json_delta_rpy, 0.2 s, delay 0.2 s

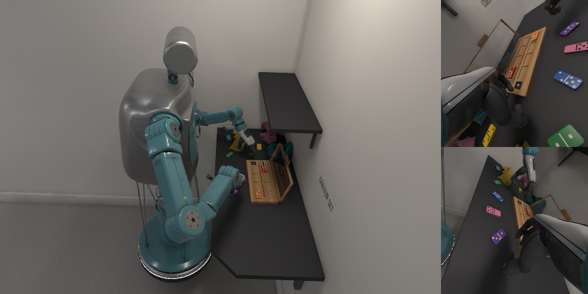R 335 -145 54, 1 0 -100, 51 86 0, 23, tips 17 21 107, 17 73 108, 6 44 74. L 397 147 45, -1 0 -100, -78 62 0, 22, tips 17 -21 106, 17 -73 108, 6 -44 74. Base. Camera 262 -981 961, 0 79 -61, 100 2 3

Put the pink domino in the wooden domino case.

{"right": {"position": {"x": -5.4, "y": 23.8, "z": -2.0}, "rotation": {"roll": 0.0, "pitch": 0.0, "yaw": 6.9}}, "left": {"position": {"x": 16.2, "y": 22.3, "z": 0.0}, "rotation": {"roll": 0.2, "pitch": -0.5, "yaw": 7.3}}}
